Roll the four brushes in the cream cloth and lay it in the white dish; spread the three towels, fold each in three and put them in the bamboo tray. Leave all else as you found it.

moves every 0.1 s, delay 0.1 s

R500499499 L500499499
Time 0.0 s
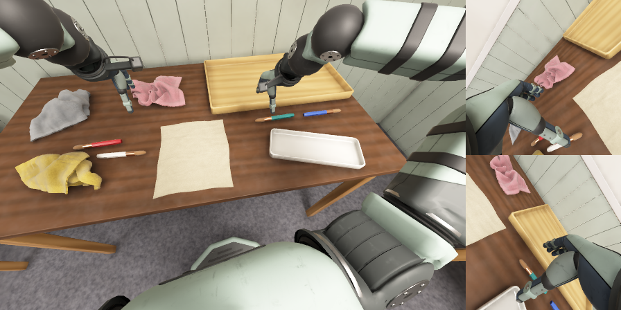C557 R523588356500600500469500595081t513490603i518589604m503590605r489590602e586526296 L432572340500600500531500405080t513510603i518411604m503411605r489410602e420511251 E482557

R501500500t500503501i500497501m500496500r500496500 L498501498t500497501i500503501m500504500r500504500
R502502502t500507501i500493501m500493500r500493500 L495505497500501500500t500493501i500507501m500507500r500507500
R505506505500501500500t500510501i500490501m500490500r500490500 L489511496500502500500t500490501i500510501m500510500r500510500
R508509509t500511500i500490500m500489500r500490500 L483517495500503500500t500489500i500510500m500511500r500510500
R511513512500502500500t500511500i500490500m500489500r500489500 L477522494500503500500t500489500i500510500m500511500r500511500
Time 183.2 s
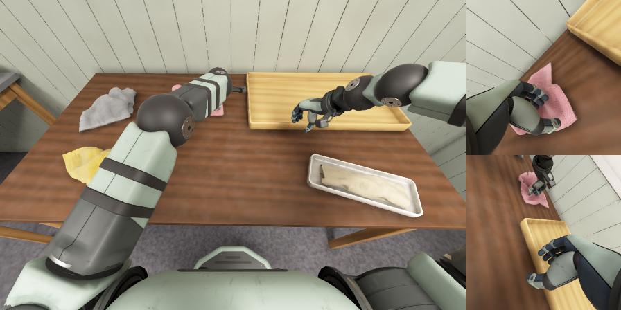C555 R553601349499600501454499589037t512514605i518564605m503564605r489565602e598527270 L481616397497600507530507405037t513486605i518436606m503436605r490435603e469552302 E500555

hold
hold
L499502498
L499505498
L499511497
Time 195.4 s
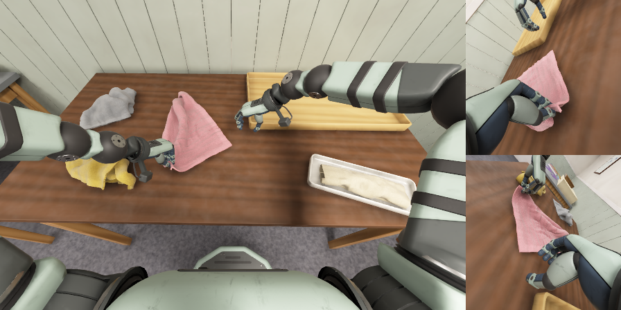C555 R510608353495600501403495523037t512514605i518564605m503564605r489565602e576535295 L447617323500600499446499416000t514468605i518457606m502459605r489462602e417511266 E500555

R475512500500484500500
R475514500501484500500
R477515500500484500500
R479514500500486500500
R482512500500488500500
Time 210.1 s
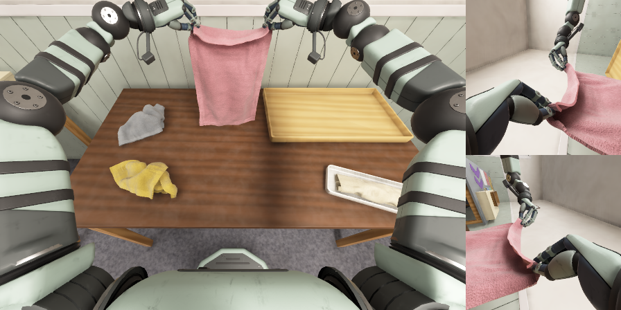C555 R522548394447557563426433498000t511532605i518543606m502543606r489538602e582546297 L470546394551556565426567501000t514467604i518456606m502460605r489462602e419544298 E500555

hold
hold
hold
hold
hold
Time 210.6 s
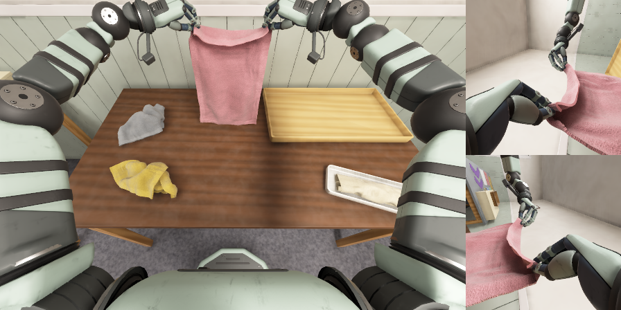C555 R522548394447557563426433498000t511532605i518543606m502543606r489538602e582546298 L470547393551556565426567501000t514467604i518456606m502460605r489462602e418544298 E500555

hold
hold
hold
hold
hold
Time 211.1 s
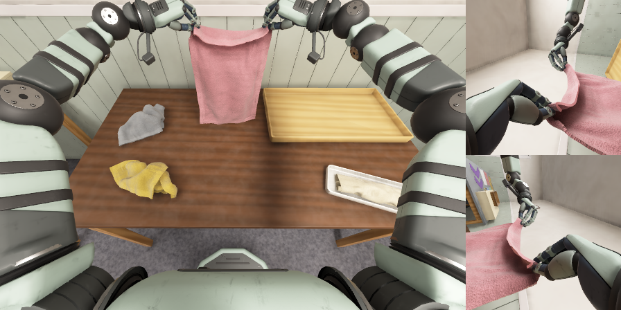C555 R522548394447557563426433498000t511532605i518543606m502543606r489538602e582546298 L470547393551556565426567500000t514467604i518456606m502460605r489462602e418544298 E500555

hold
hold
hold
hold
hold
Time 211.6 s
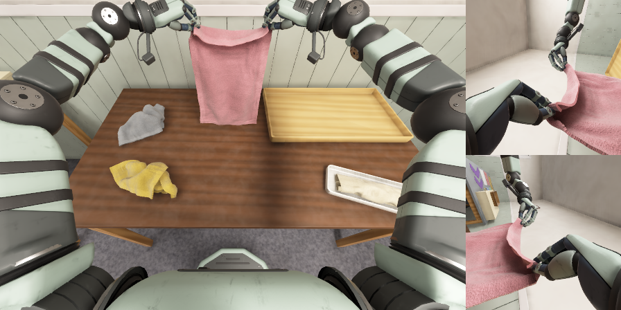C555 R522548394447557563426433498000t511532605i518543606m502543606r489538602e582546298 L470547393551556565426567500000t514467604i518456606m502460605r489462602e418544298 E500555

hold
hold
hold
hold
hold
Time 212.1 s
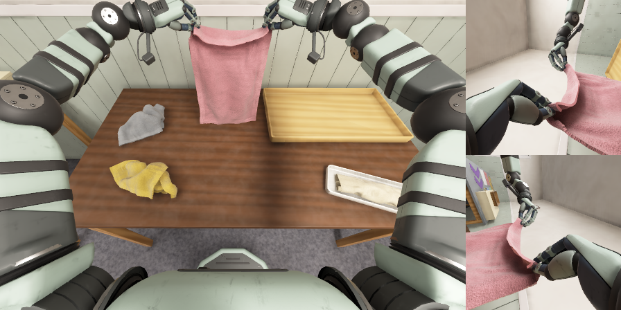C555 R522548394447557563426433498000t511532605i518543606m502543606r489538602e582546298 L470547393551556565426567500000t514467604i518456606m502460605r489462602e418544298 E500555

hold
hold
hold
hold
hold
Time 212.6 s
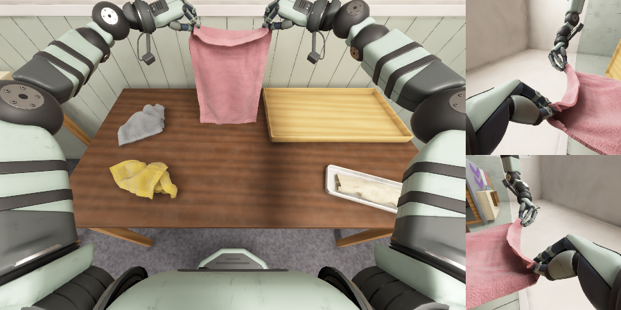C555 R522548394447557563426433498000t511532605i518543606m502543606r489538602e582546298 L470547393551556565426567500000t514467604i518456606m502460605r489462602e418544298 E500555

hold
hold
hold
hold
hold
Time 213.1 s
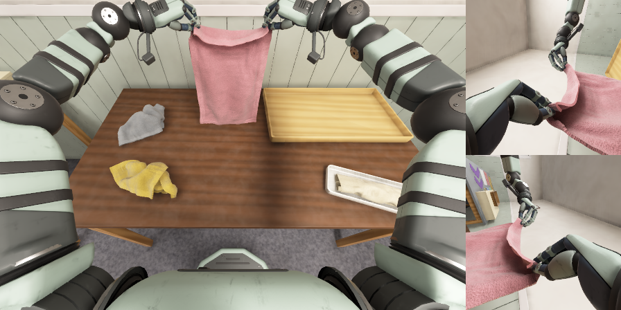C555 R522548394447557563426433498000t511532605i518543606m502543606r489538602e582546298 L470547393551556565426567500000t514467604i518456606m502460605r489462602e418544298 E500555

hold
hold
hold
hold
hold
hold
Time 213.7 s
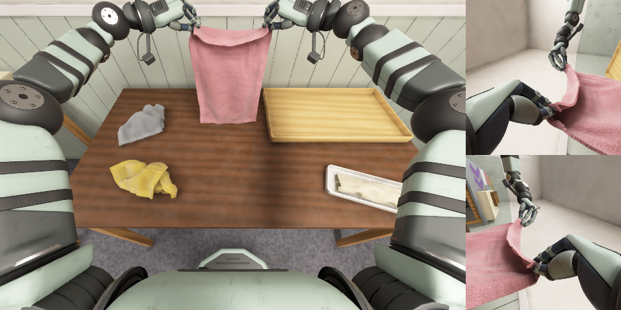C555 R522548394447557563426433498000t511532605i518543606m502543606r489538602e582546298 L470547393551556565426567500000t514467604i518456606m502460605r489462602e418544298 E500555

R500499502501500500500 L500499502501500500500
R501500507502500500500 L500500507502500500500
R501504511503500500500 L499504510503500500500
R501508510503501500500 L499508509503500501500
R500513497501501499500 L500513496501499501500
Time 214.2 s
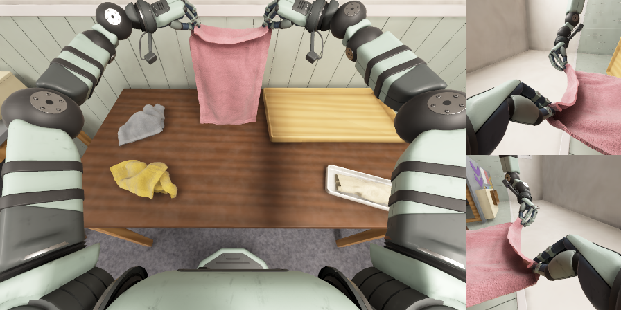C555 R522549398448555565426433496000t511532605i518543606m502543606r489538602e578550301 L470548398551555566425567503000t514467604i518456606m502460605r489462602e422551302 E500555

R501516482498501498500 L501517481497499502500
R501519471495501498500 L499518471495499502500
R501521470494501497500 L499520470495499502500
R500523474494501496500 L499523474494499503500
R500523479494501496500e514496488 L500524478494499504500
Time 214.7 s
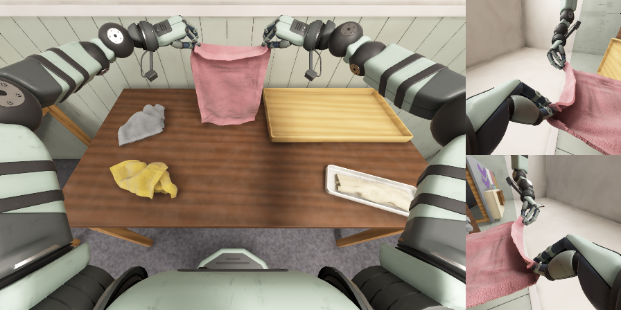C555 R523559389451561562423436502000t511532605i518543606m502543606r489538602e587545295 L470558388548560564423564497000t514467604i518456606m502460605r489462602e416540295 E500555

R499523479494501496500 L500523478494499504500
R500522477494501496500 L500522477494499504500
R500521476495501496500 L500520476494499504500e495490490
R500521476494501496500 L500521476494499504500
R499522478494500496500 L501522477494500504500
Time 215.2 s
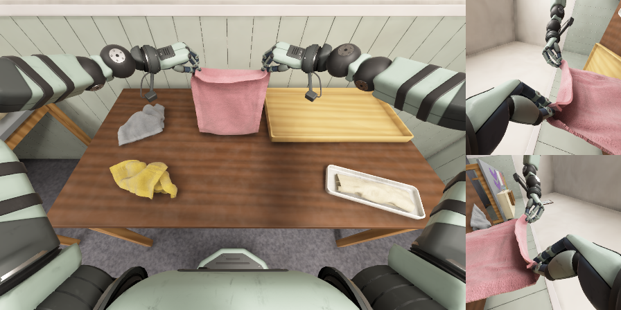C555 R523571377457570557419442510000t511532605i518543606m502543606r489538602e595541287 L470570377542570557419558489000t514467604i518456606m502460605r489462602e413531287 E500555

R499522479494500496500 L501522478494500504500
R499523479494501496500 L501522479494500504500
R500522477494501496500 L500522478494499504500
R500522477494500496500 L500522477494500504500
R499521478494500496500 L500522477494500504500
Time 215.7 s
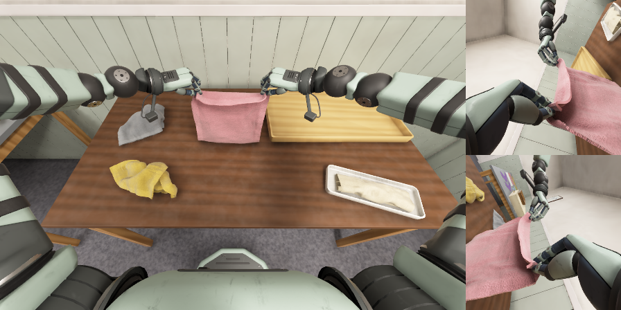C555 R523584366463579549415450517000t511532605i518543606m502543606r489538602e598539282 L470583365537579550416551482000t514467604i518456606m502460605r489462602e412526283 E500555

R500523479494500495500 L500523478493500505500
R500523479494500495500 L501522479493500505500
R500523478494500496500e504503498 L501522479494500504500
R499522478494500496500 L500522478494500504500
R499522478494500496500 L500523478494500504500
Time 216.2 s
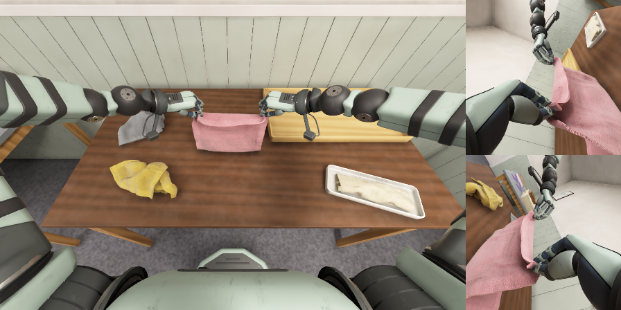C555 R523596354469586540412458522000t511532605i518543606m502543606r489538602e601539280 L470595354530587540412542477000t514467604i518456606m502460605r489462602e414523281 E500555

R499522478494500496500 L500522478494500504500
R499522479494500496500 L500523478494500504500
R500522479494500496500 L500522479494500504500
R500523478494500496500 L501522478494499504500
R500523478494501495500 L501522478494499504500
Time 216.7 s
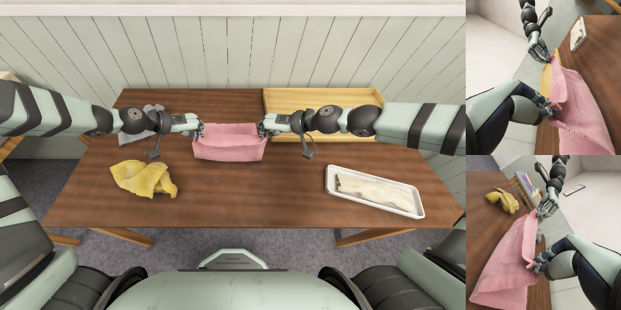C555 R523609343476592530409467526000t511532605i518543606m502543606r489538602e601539279 L470608343524592530410532472000t514467604i518456606m502460604r489462602e416522281 E500555

R499523477494500495500 L500522477494500504500
R499521478494500496500 L500522477494501504500
R499522478494500496500 L500522477494501504500
R500522478495500496500 L500522478495500504500
R500523477495499496500 L500523477495500504500
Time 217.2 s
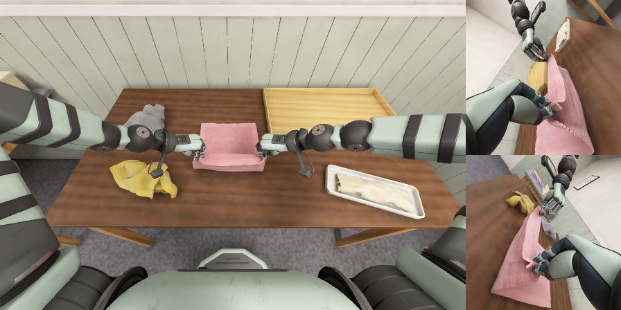C555 R523621332483597520407478529000t511532605i518543606m502543606r489538602e600539281 L470620331517596520407523470000t514467604i518456606m502460604r489462602e419523283 E500555

R500522477495499496500 L500522477495500504500
R499522477495499496500e499507507 L500522477494501504500
R499521477495499496500 L500521477495501504500
R499521476495500496500 L501521476495501504500
R500521476495500496500 L501520476495500504500
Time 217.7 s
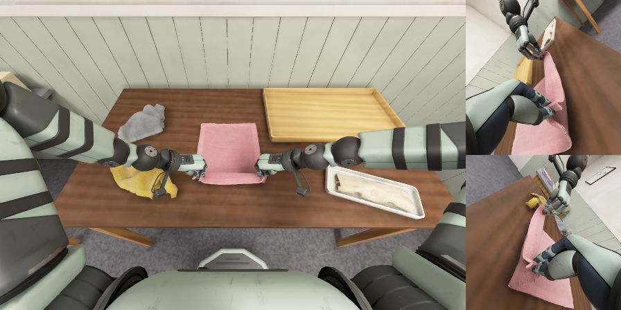C555 R523633320490599511405487529000t511532605i518543606m502543607r489538602e600542284 L470632319510599511406513469000t514467604i518456606m502460604r489462602e421526288 E500555

R500520476495499496500 L500520476496500503500
R500520475496499496500 L500520475496501503500
R499519475497499497500 L500519475496501504500
R499518475497499497500 L500518475497501504500
R500516476497500497500 L500516476497501503500
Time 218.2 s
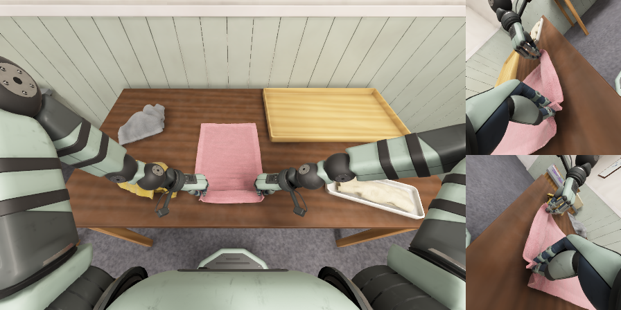C555 R523645305496600503404496529000t511532605i518543606m502544607r489538602e597547289 L471644305503600503405504469000t514467604i518456606m502460604r489462602e425532294 E500555

R500514479498500497500 L500513479498500503500
R500510485499499498500 L500509485499500502500
R500506491499499498500 L500506490499500501500
R500502495499500499500
L499500498
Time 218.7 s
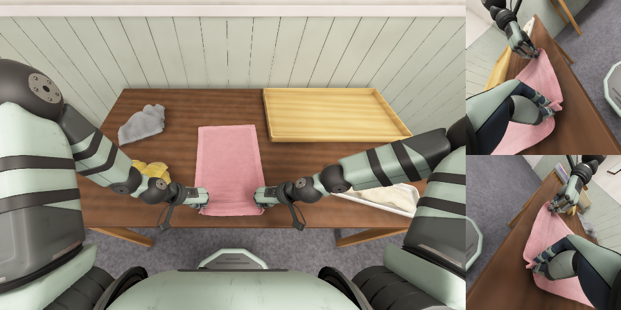C555 R523650299500600500404500528000t511532605i518543606m502544607r489538602e595549291 L471649298500600500405500470000t514467604i518455606m502460604r489462602e426536297 E500555

hold
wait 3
L499500500
R500500500 L499500501
hold
hold
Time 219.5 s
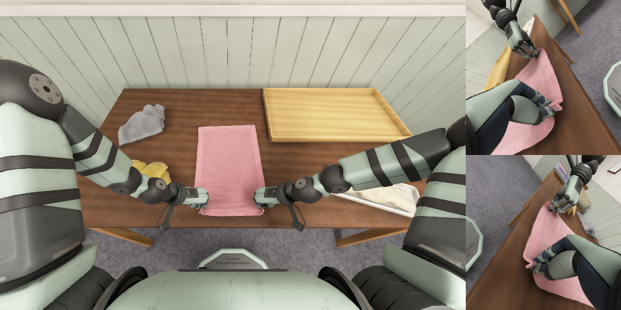C555 R523650299500600500404500528000t511532605i518543606m502544607r489538602e595549291 L471649298500600500405500470000t514467604i518455606m502460604r489462602e426536297 E500555

hold
R501501499t506532483i498480490m502490494r500502500 L498501499t503470483i497521489m502507496r500498501
R502503499t503515493i499495497m501501497r499510501 L497503499t500487493i499507496m501497499r499489501
R503503499t502494499i500512500m501513499r499520501 L496503499t499508500i499490500m500485501r500483501
R505502499t502485500i500517499m501514499r500522501 L495502499t498516501i499487499m501485501r499481500
R506500499t502483500i500517498m502516499r501513499 L494500499t499519501i499484498m501483500r501487499
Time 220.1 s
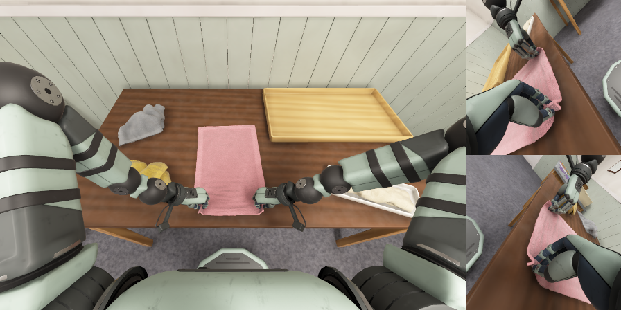C555 R524651299500600500404500528007t512530604i518550606m502551605r488552603e596550291 L469650299500600500405500470006t513469604i518450606m502451605r489449603e425537297 E500555

R507499499t500488500i500510499m501509500r501506499 L493499499t499512500i500489499m502489500r501492499
R509499499t500496500i500503500m501503500 L491499499t500504500i500496500m501495500
R510499499 L489499499
R510498500 L489498499
R510497499 L489497499
